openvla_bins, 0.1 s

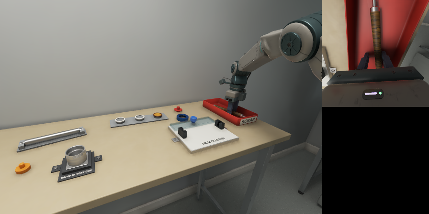R 370 27 793, -2 92 38, 78 -22 58, 38. Base. Camera 339, 2 -92 -38

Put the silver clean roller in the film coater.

128 121 125 128 128 128 88 128 128 128
